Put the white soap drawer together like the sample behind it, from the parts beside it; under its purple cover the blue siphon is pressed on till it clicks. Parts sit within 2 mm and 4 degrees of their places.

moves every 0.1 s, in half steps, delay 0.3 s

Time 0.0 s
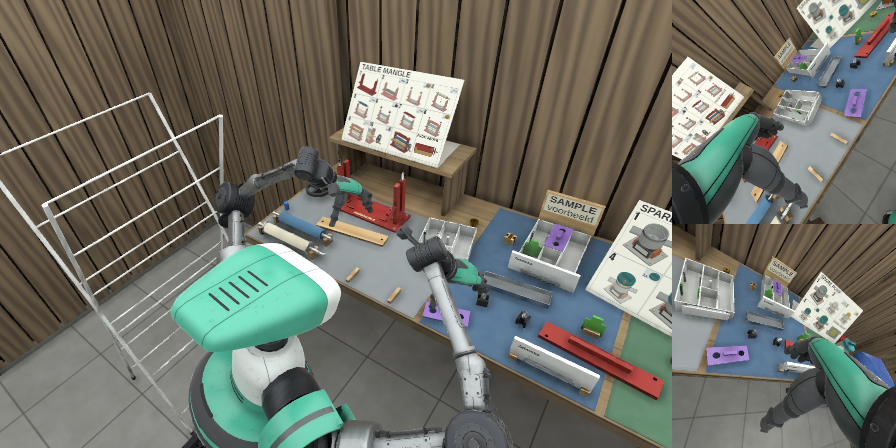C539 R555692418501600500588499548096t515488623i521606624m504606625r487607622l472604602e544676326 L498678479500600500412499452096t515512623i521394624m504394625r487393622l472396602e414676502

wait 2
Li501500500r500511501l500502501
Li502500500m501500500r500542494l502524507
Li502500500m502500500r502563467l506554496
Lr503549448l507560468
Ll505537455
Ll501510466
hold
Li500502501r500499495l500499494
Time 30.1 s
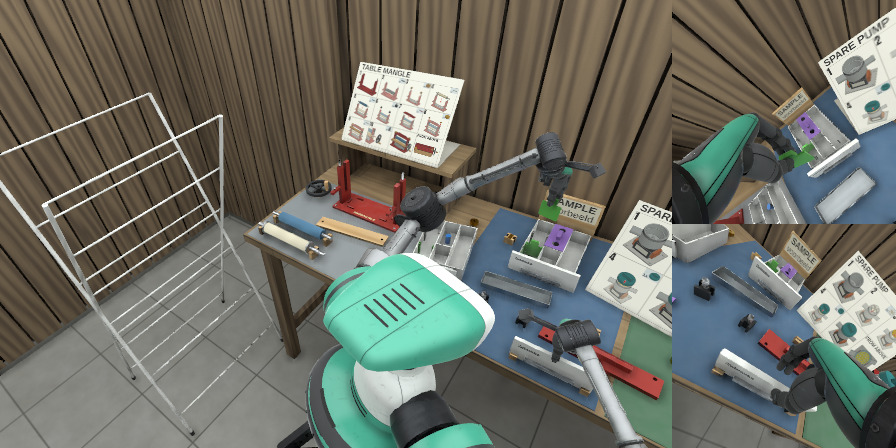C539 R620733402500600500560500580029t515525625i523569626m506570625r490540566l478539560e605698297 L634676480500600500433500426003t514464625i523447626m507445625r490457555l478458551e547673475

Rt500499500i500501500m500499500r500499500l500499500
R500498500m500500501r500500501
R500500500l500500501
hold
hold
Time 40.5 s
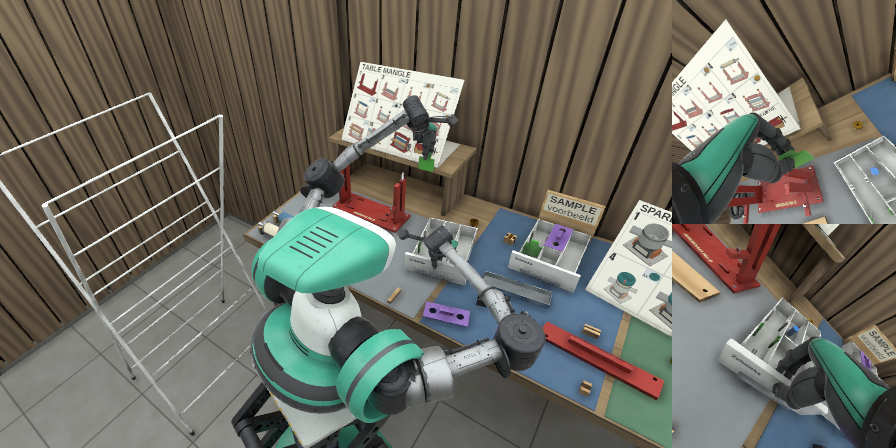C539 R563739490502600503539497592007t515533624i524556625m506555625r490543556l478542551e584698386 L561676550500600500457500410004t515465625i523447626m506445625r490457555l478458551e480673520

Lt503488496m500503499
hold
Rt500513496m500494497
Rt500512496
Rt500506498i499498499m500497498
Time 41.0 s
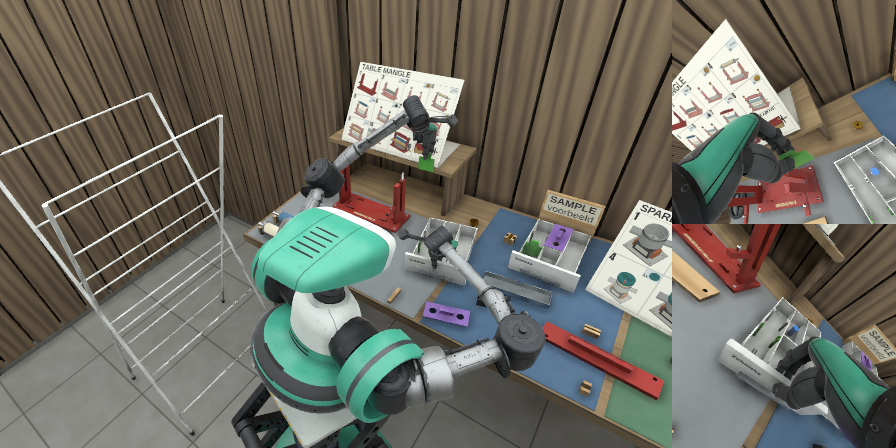C539 R563739490502600503539497592007t515533625i524556625m506555625r490543556l478542551e584698386 L562676550500600500457500410004t515464625i523447626m506445625r490457555l478458551e480673520

Rt500499500i500501500m499500500
Rt500499500m500501500
Rt500498500i500502500m500502500
Rt500498500i500502500m500502500
Rt500497500i500503500m500503500
Rt500492500i500509500m500510500r500500503l500499501
Rt500488500i500514500m500515500r500500504l501498505
Rt500491500i500512500m500513500r500499504l500499504
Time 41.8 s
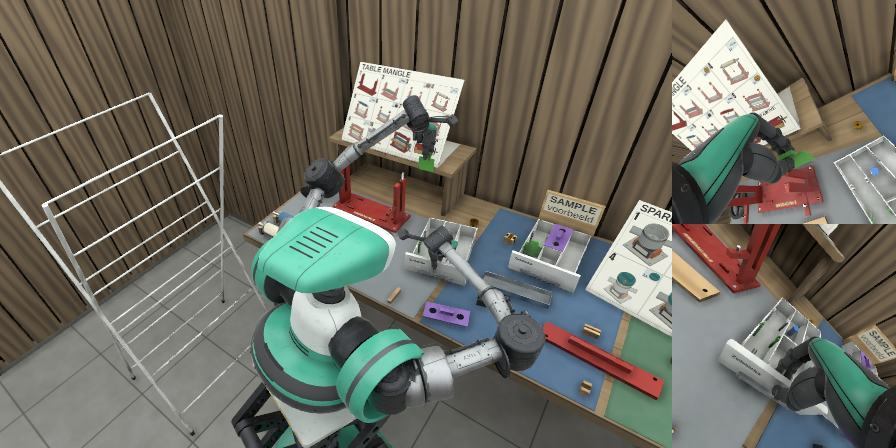C539 R563739490502600503539497592013t515530625i524559625m506558625r490543556l478542551e584698386 L561676550500600500457500410004t515464625i523447626m506445626r490457555l478458551e480673520

Rt500496500r500498506l500499503
Rr500497504l501498503
Ri500501500r500498503
Rr500500502l501499502 L500506493
Rr500500502 L500520483
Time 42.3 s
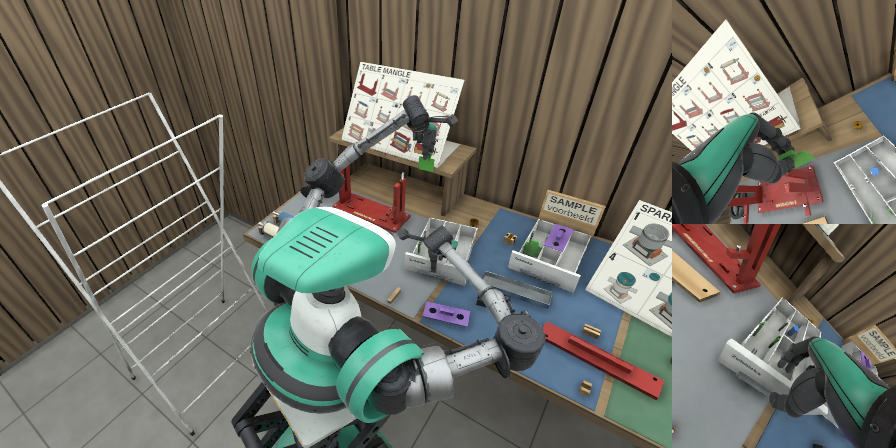C539 R563739490502600503539497592040t515519625i524574625m506574625r490541563l478540555e584698386 L561676550500600500457500410004t515464625i523447626m506445626r490457555l478458551e480673520

R499488498l500501501 L498536470
R500472500 L496552456
R510450493l500501501 L497566443
R524432483500502500500 L498574435
R549434465500508500500l500500501 L497578431498502501500e486532515
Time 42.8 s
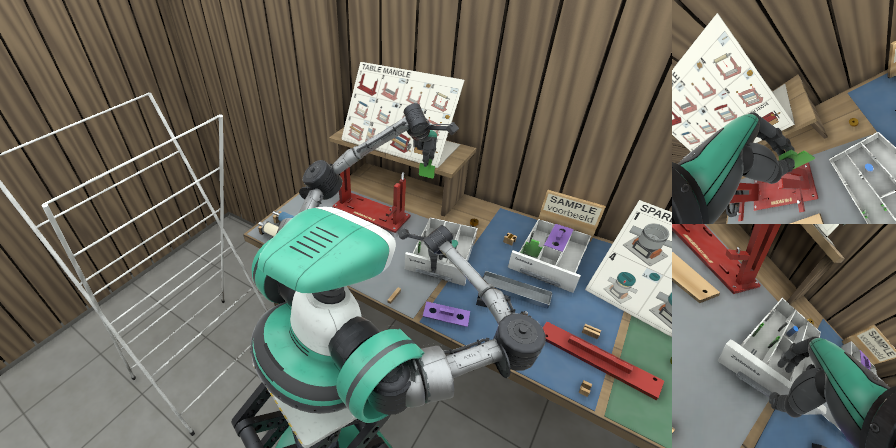C539 R563737490501600503539497592040t515519625i524574625m506574625r490540566l479538558e584698386 L561681545500600500457500410004t515464625i523447626m506445626r490457555l478458551e478676522

R572454449500514500500 L497580431e491530511
R588478437498518501500 L497580433e496526508
R593494434498520501500 L498580438500500503500
R593498434498522501500 L497572448
R591500435497522500500 L498566460
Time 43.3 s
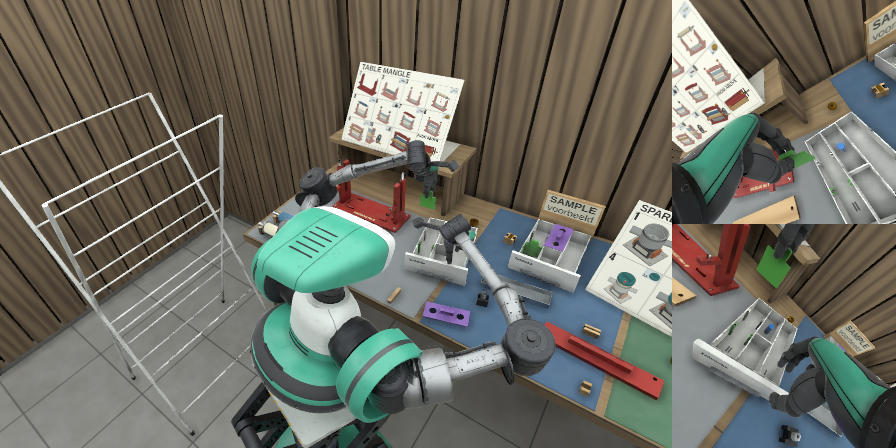C539 R575723482502600503546497589040t515519625i524574625m506574625r490540566l478539559e585693379 L561701528500600501456501410004t515464625i523447626m506445626r490457555l478458551e474685526

R591500435497522500500 L498554477
R593500434498520501500 L498544487
R593500434498520501500 L499528496
R593500434500522500500 L500512497
R591500435499522498500
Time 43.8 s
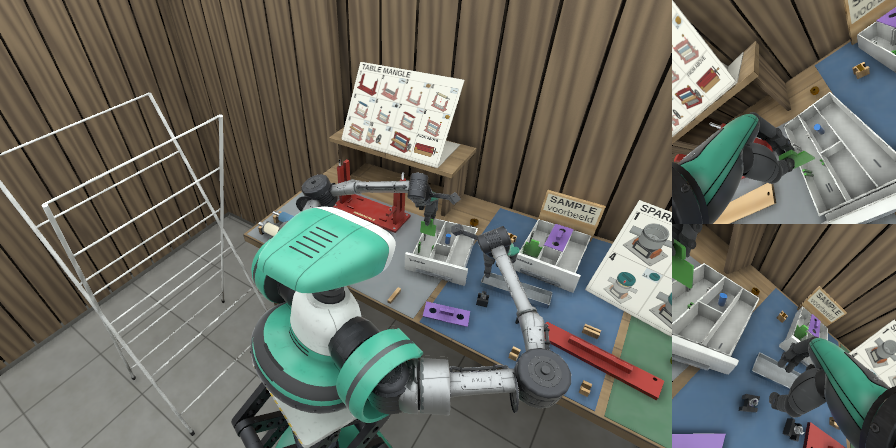C539 R599723465501600501562498578040t515519625i524574625m506574625r490540566l478539559e586694362 L560719518499600501456500410004t515464625i523447626m506445626r490457555l478458551e474692528

R590498436497520500500
R585498440498518501500
R577500446500518500500
R564500455500516500500
R549500465499512498500
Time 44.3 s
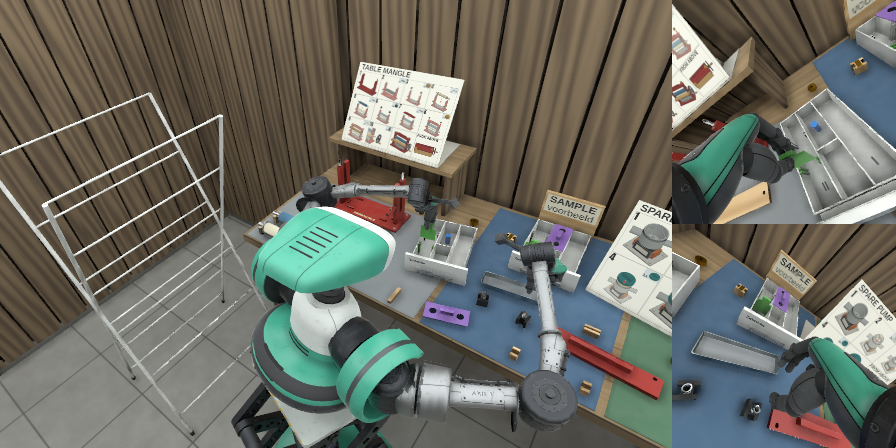C539 R624723448501600500576499565040t515519625i524574625m506574625r490540566l478539559e584696352 L560722517499600501456500410004t515464625i523447626m506445626r490457555l478458551e474694528

R531500478499506498500
hold
hold
hold
L500500500
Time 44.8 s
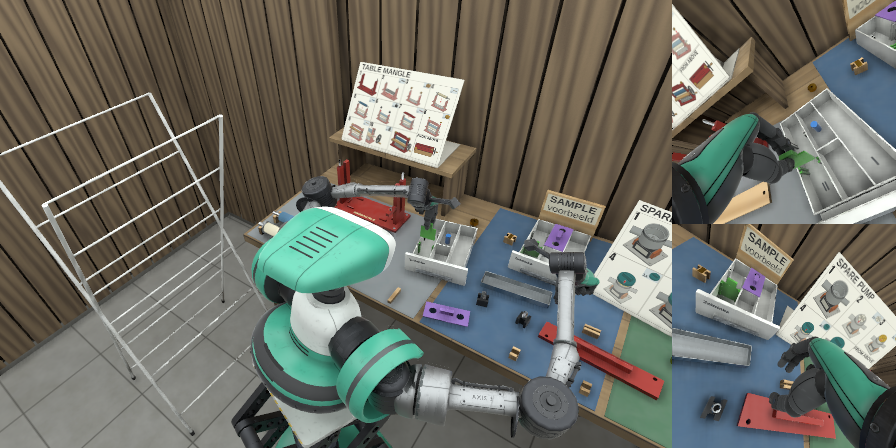C539 R638723439500600500582500557040t515519625i524574625m506574625r490540566l478539559e583696349 L560721517499600501456500410004t515464625i523447626m506445626r490457555l478458551e474694528

L498510501503492498500
L494522502505482494500
L496528501504486495500
L497524500
L500516500
